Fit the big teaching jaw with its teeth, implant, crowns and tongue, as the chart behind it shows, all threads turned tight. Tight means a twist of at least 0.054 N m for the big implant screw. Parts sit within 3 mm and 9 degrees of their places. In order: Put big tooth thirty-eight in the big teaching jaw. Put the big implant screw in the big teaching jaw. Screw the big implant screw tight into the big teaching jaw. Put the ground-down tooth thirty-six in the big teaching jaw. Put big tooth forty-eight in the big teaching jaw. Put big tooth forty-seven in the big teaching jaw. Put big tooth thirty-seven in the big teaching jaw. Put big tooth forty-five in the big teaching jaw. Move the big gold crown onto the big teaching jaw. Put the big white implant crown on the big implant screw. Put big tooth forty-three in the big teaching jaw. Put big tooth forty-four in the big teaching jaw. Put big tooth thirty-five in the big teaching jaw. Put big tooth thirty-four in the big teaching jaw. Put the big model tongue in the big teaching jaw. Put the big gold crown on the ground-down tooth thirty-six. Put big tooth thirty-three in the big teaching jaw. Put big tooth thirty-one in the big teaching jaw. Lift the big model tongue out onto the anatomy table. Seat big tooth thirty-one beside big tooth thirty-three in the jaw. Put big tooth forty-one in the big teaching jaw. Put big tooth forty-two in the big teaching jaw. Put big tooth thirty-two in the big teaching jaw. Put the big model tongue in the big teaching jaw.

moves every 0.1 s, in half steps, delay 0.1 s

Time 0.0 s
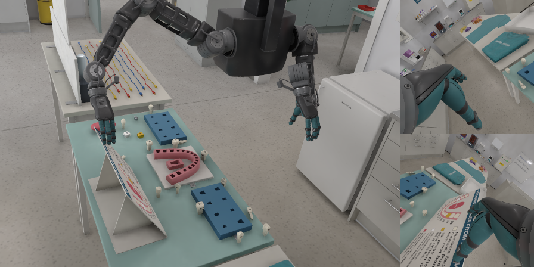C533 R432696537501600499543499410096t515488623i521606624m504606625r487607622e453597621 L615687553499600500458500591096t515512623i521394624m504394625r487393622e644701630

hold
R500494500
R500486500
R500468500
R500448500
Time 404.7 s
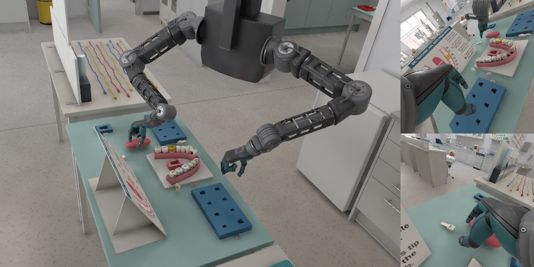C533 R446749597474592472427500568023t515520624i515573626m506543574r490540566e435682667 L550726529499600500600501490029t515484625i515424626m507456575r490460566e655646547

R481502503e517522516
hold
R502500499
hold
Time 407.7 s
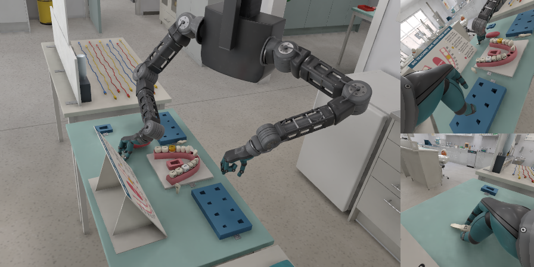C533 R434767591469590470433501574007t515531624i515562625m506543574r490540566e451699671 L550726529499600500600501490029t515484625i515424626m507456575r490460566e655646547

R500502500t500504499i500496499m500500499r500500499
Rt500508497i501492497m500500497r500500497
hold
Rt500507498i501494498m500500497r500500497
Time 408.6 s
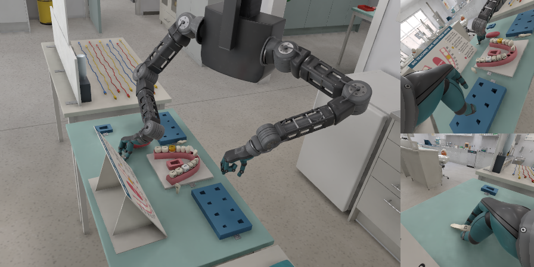C533 R434767591469590470433501574006t515532624i516560625m507544569r490540561e451699671 L550726529499600500600501490029t515484625i515424626m507456575r490460566e655646547

R500482500e507508510
R500464500500498500500e514514515
R502450499502498499500e513512518
R502442499504492496500
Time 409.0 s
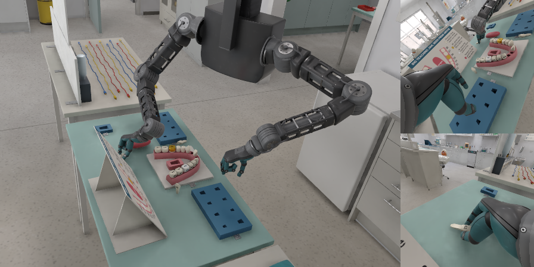C533 R434763591469590470432501574006t515532624i516561625m507544567r490541559e452701673 L550726529499600500600501490029t515484625i515424626m507456575r490460566e655646547

R501442497511482490500
R503454496519468484500
R505476493528458479500
R507492492533452477500e463466489
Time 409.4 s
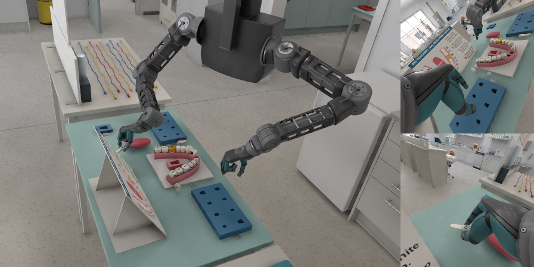C533 R435751591479594474423501564006t515532624i516561625m507544567r490541559e449698675 L550726529499600500600501490029t515484625i515424626m507456575r490460566e655646547

R509498491537450479500e465466484
R509498491538450483500e475474477
R513500491541448484500e484480472
R515500490543448487500e487480466
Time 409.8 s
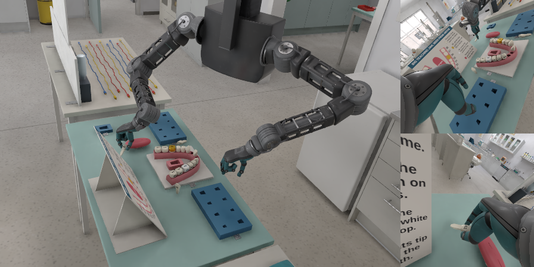C533 R438751590499600496405500533006t515532624i516561625m507544567r490541559e443692672 L550726529499600500600501490029t515484625i515424626m507456575r490460566e655646547

R515500490544446494500
R515502490542448499500
R517502489541450502500
R518502491541450506500
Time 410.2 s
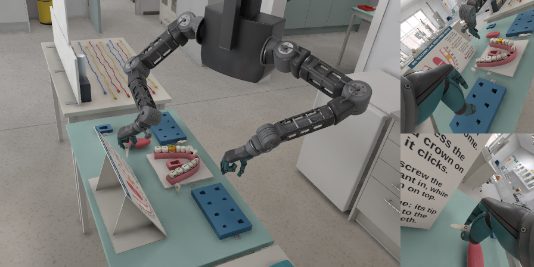C533 R441751589498595531401501490006t515532624i516561625m507544567r490541559e441688662 L550726529499600500600501490029t515484625i515424626m507456575r490460566e655646547

R520502490541448511500
R521502494540448513500
R521504494538450517500
R520504495535450520500
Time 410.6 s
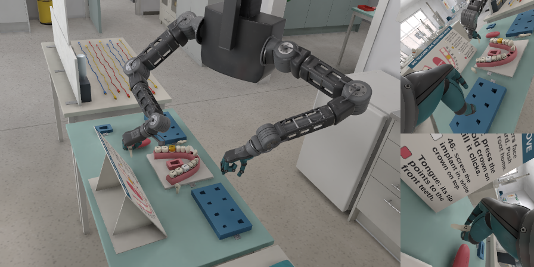C533 R444751588478583551409501458006t515532624i516561625m507544567r490541559e442687655 L550726529499600500600501490029t515484625i515424626m507456575r490460566e655646547

R522504495532448524500
R521510498529452526500
R518518500523460524500
R513526500517470516500
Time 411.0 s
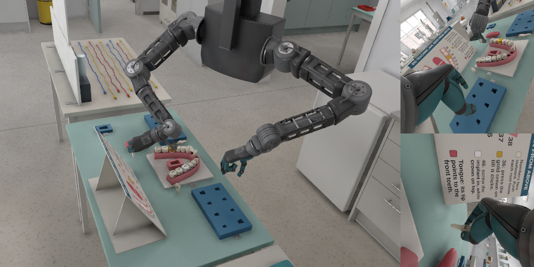C533 R448752587442561554433501426006t515532624i516561625m507544567r490541559e445686648 L550726529499600500600501490029t515484625i515424626m507456575r490460566e655646547

R506530499510482511500
R503528501503492505500
R503522501
R500514500
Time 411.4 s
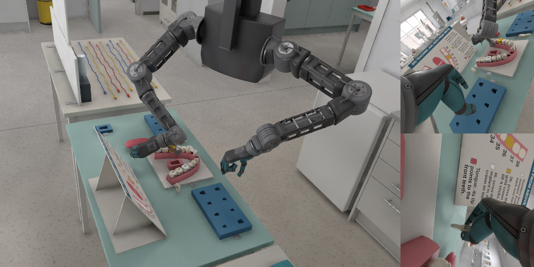C533 R449757587431553550442501419006t515532624i516561625m507544567r490541559e447688647 L550726529499600500600501490029t515484625i515424626m507456575r490460566e655646547

hold
R500502500
hold
hold
hold
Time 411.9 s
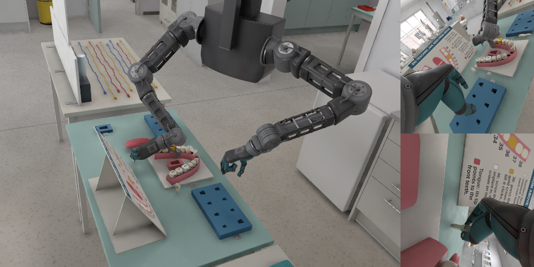C533 R449758587431553550442501419006t515532624i516561625m507544567r490541559e448688647 L550726529499600500600501490029t515484625i515424626m507456575r490460566e655646547

R500502500
hold
R500504500
hold
R500502500
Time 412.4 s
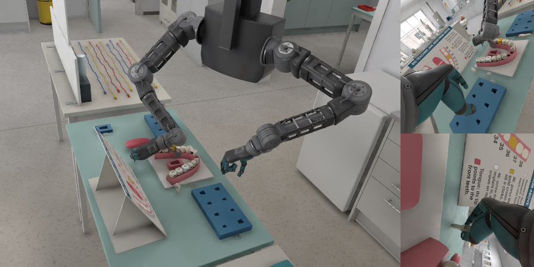C533 R449759587432553550442501419006t515532624i516561625m507544567r490541559e448688647 L550726529499600500600501490029t515484625i515424626m507456575r490460566e655646547

R500504500
hold
R500500500t502504499
hold
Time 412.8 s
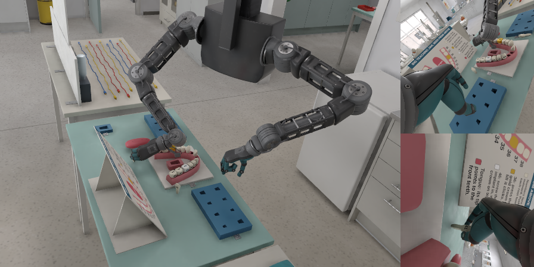C533 R449759587432553550442501419005t515532624i515561625m507544567r490541559e448689647 L550726529499600500600501490029t515484625i515424626m507456575r490460566e655646547

hold
hold
hold
hold
hold
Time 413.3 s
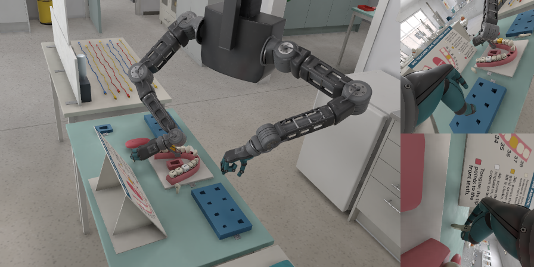C533 R449759587432553550442501419006t515532624i516561625m507544567r490541559e448689647 L550726529499600500600501490029t515484625i515424626m507456575r490460566e655646547

Rt500501500i500499500
Rt500499500i500501500
Rt500497500i500503500
Rt500495500i500505500
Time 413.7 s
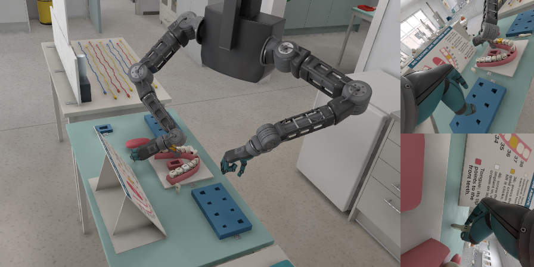C533 R449759587432553550442501419007t515530624i515562625m507544567r490541559e448689647 L550726529499600500600501490029t515484625i515424626m507456575r490460566e655646547

Rt500494500i499507500m500500502r500499503
Rt500496500m500500505r500499505
Rm500500505r500499505
Ri500501500m500500505
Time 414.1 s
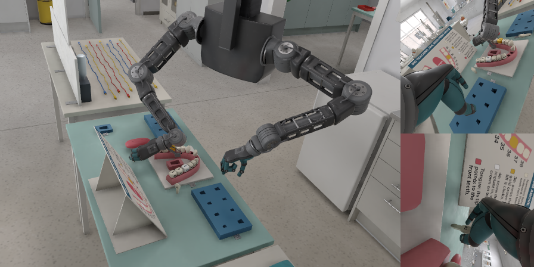C533 R449759587432553550442501419016t515525624i515569625m507543571r490540564e448689647 L550726529499600500600501490029t515484625i515424626m507456575r490460566e655646547

R505496497m500500502r500500502
R510492493m500500502
R520482486
R529474478
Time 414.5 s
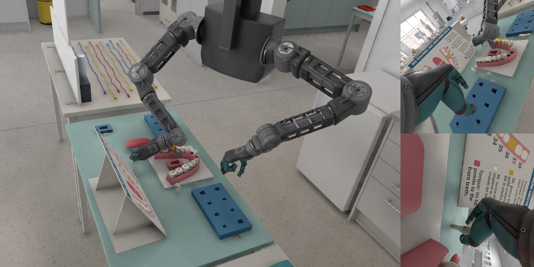C533 R451757586432553550442501419017t515525624i515569625m507543574r490540566e449689646 L550726529499600500600501490029t515484625i515424626m507456575r490460566e655646547

R534460474
R534450474t500496500i500504500
R522454482499504498500e501482475
R514466488497508495500e493468468
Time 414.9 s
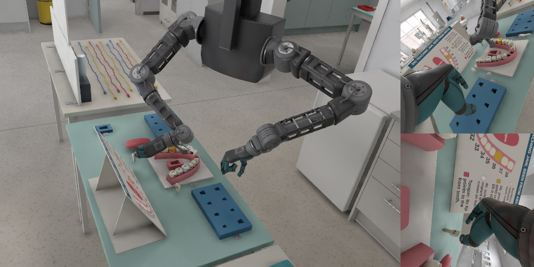C533 R457748581432554550441501419021t515522624i515572625m507543574r490540566e450687641 L550726529499600500600501490029t515484625i515424626m507456575r490460566e655646547

R516472487494510492500e484424437
R506472495494518492500e482386415
R488474504487534488500e480410447
R481482512477550480500e478466500
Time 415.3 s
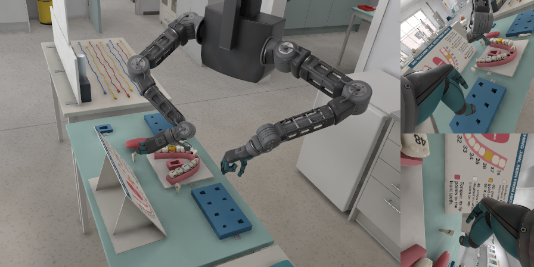C533 R459743580440559554434501425022t515521624i515573625m507543574r490540566e448673631 L550726529499600500600501490029t515484625i515424626m507456575r490460566e655646547

R480494519468564476500e473488522
R474500520461570477500e465472524
R473502518457570481500e463458519
R477502521458568488500e464452518
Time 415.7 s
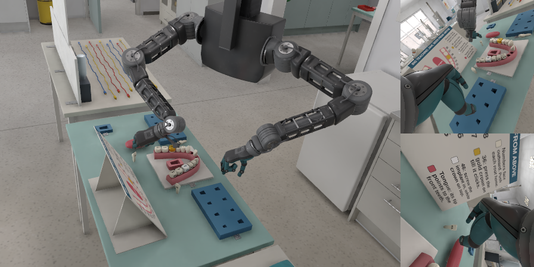C533 R456743584482583553405500469022t515521624i515573625m507543574r490540566e440664633 L550726529499600500600501490029t515484625i515424626m507456575r490460566e655646547

R481504525458568492500e467468528
R483504524456568497500e469496545
R483506524457568504500e472512552
R484506526460566509500
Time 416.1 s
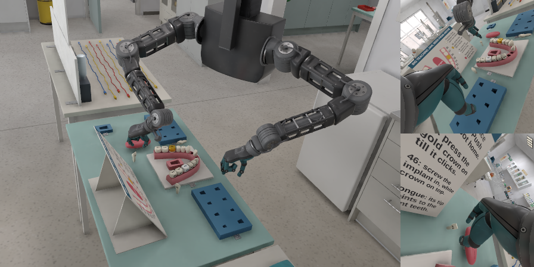C533 R453744587504595531401500512022t515521624i515573625m507543574r490540566e435660639 L550726529499600500600501490029t515484625i515424626m507456575r490460566e655646547

R487506522463560512500
R489506519469552514500
R494504514479538511500
R497502508488522508500
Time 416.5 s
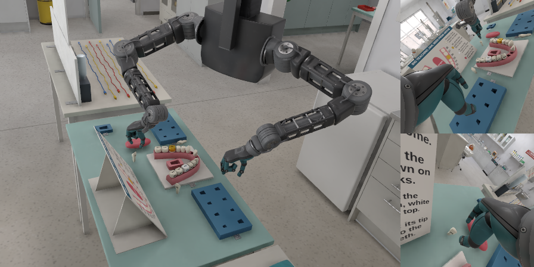C533 R450746591503600504414501551022t515521624i515573625m507543574r490540566e431664648 L550726529499600500600501490029t515484625i515424626m507456575r490460566e655646547

R499500503496510504500
hold
R500500500500500500500
hold
R499502498
R497510495500498500500
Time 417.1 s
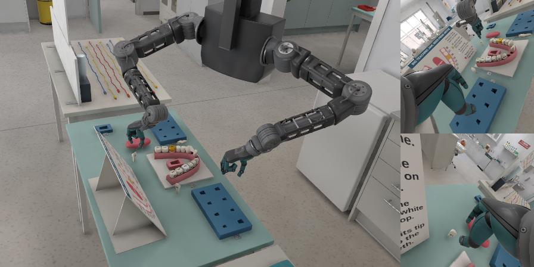C533 R450746591501600501418500557022t515521624i515573625m507543574r490540566e431665650 L550726529499600500600501490029t515484625i515424626m507456575r490460566e655646547

R495520494498494501500i500499500
R491532491498494501500t500504500i500495499
R490542489498494501500i500496500e508508489
R495544491i500497500
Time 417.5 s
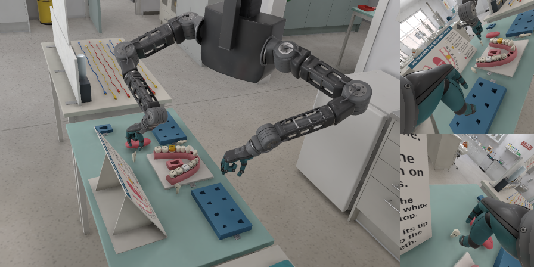C533 R449750590501600500416501555021t515521624i515572625m507543574r490540566e432667649 L550726529499600500600501490029t515484625i515424626m507456575r490460566e655646547

R497540495t500498500i500501500
R499532498499498498500t500503500i500496500
R500520500t500499500i500500501
R500508500t500504500i500496500
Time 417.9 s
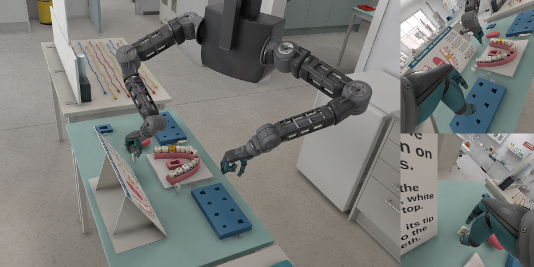C533 R448758589501600500415501553018t515524624i515569625m507543574r490540566e434670647 L550726529499600500600501490029t515484625i515424626m507456575r490460566e655646547

Rt500499501i500501500
Ri500498500
Rt500504500i500495500
Rt500506500
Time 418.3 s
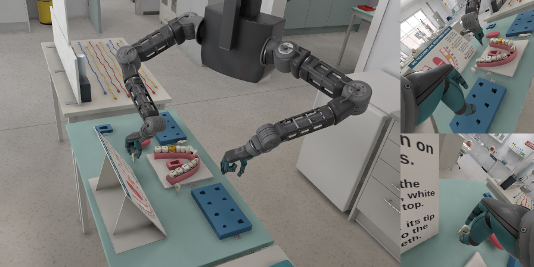C533 R448760589501600499415501553015t515525625i515566626m507543574r490540566e434670648 L550726529499600500600501490029t515484625i515424626m507456575r490460566e655646547

Rt500506500i500494500
Rt500505500i501494500
Rt500505500i501494500
Rt500501500i501497500
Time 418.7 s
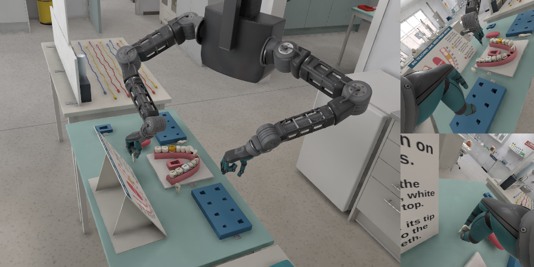C533 R448759589501600499415501553006t515531625i516560626m507543574r490540566e434670648 L550726529499600500600501490029t515484625i515424626m507456575r490460566e655646547

Rt500505498i500495498
Rt501510497i501491497m500500497r500500497
Rt501513496i501489496
Ri502489496m500500497r500500497
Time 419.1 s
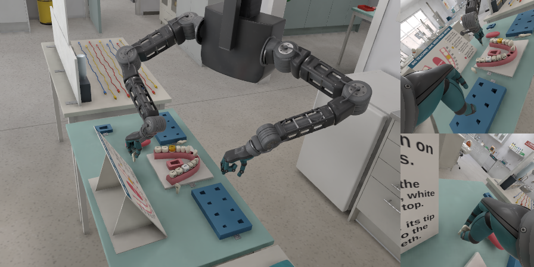C533 R448759589501600499415501553004t515532624i516559626m507544572r490540563e434670648 L550726529499600500600501490029t515484625i515424626m507456575r490460566e655646547

Ri502488496m500500497r500500497
Rm500500497
Rm500500497r500500497
hold
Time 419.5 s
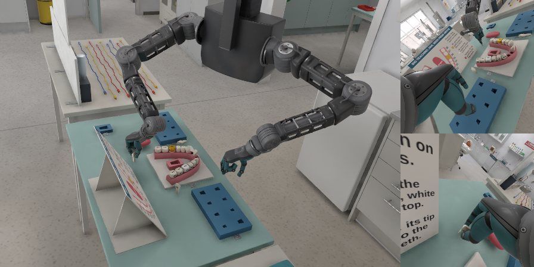C533 R448759589501600499415501553004t515532624i516559626m507544568r490540560e434670648 L550726529499600500600501490029t515484625i515424626m507456575r490460566e655646547

Rm500500497r500501497
R500494500
R500484500
R500462500m500500497r500501498
R499438498
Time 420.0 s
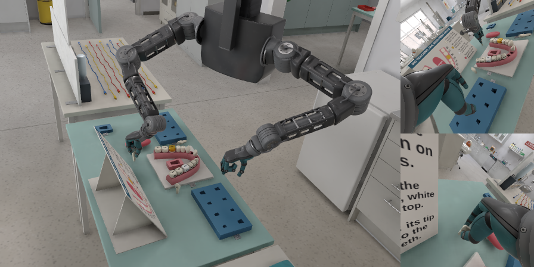C533 R448758589501600499415501553004t515532624i516559626m507544566r490541557e434669648 L550726529499600500600501490029t515484625i515424626m507456575r490460566e655646547

R506424499500498500500e482464505
R521424501500494500500m500501499r500501500
R543438501500486500500
R568456502502478499500
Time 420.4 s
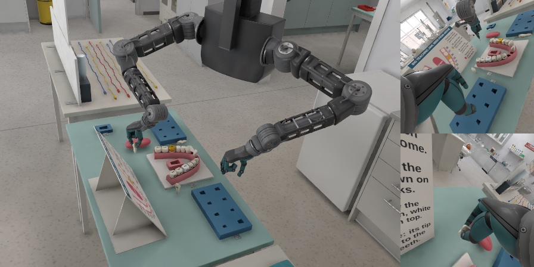C533 R451742589501600499413502550004t515532624i516559626m507544563r490543556e430662649 L550726529499600500600501490029t515484625i515424626m507456575r490460566e655646547

R598476500502470499500
R621490500500462500500e528508450
R631500503500458500500e539514440
R629500502500458500500e545516439
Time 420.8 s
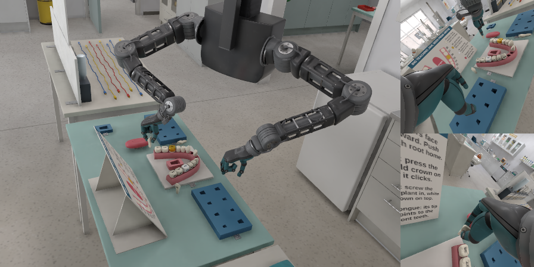C533 R473737589501600499404501527005t515532624i516559626m507545563r490543556e435664640 L550726529499600500600501490029t515484625i515424626m507456575r490460566e655646547

R629500502502458499500e554522439
R633500502501458497500e562522437
R629504502501460497500e569520436
R617506501499462498500
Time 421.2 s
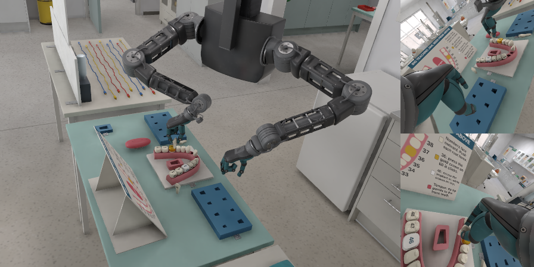C533 R497737590502600500400502501005t515532624i516559626m507545563r490543556e445667630 L550726529499600500600501490029t515484625i515424626m507456575r490460566e655646547

R592514501500470500500
R568524502500478500500
R541532502499486498500
R518538500
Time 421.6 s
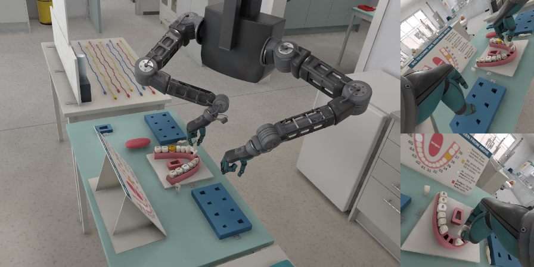C533 R519741591502600501403502477005t515532624i516559626m507545563r490543556e459672620 L550726529499600500600501490029t515484625i515424626m507456575r490460566e655646547

R504534500500498500500
R500522500e506502499
R500510500
hold
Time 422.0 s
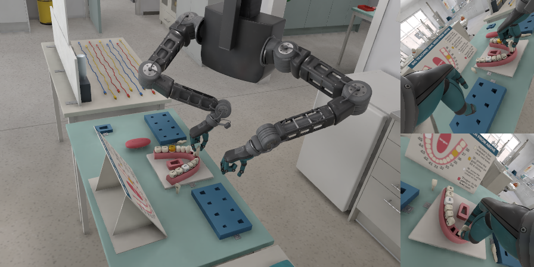C533 R520747591502600501403502475005t515532624i516559626m507545563r490543556e461674620 L550726529499600500600501490029t515484625i515424626m507456575r490460566e655646547

hold
hold
R500500500
R500502500499500503500
R499504503499500507500
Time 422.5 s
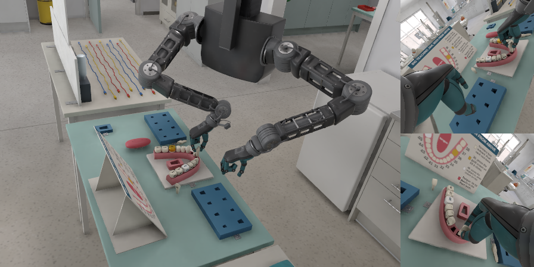C533 R520747591502600500403502475005t515532624i516559626m507545563r490543556e461674620 L550726529499600500600501490029t515484625i515424626m507456575r490460566e655646547

R501506502499500507500
R500510500
R500510500
R500510500
